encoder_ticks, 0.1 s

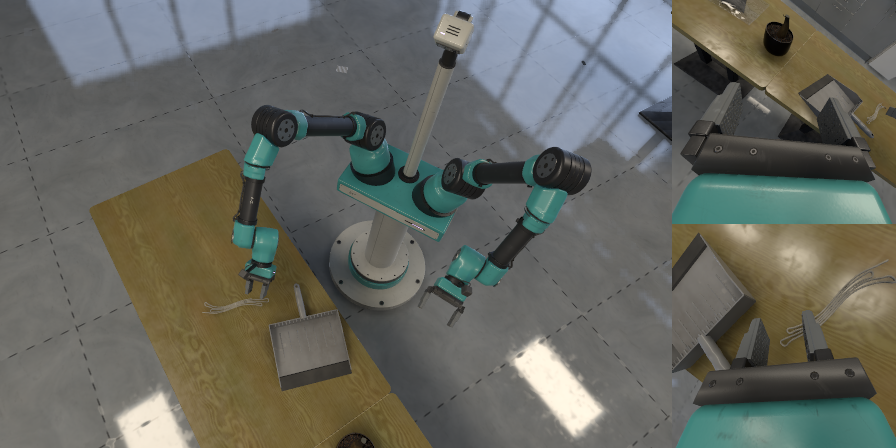R joints 10 46 94 127 3 26, 734 -230 109, 67 19 -72, 20 -98 -7, 43. L joints 24 17 133 153 43 3, 557 324 271, 94 -5 -35, 1 -99 16, 94. Camera 1162 210 1583, -47 -20 -86, -49 87 7
2159,2566,3122,3495,2086,2349,43,2318,2244,3566,3784,2533,2077,94

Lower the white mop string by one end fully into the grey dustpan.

2150,2584,3054,3449,1987,2466,43,2318,2244,3566,3783,2533,2077,94
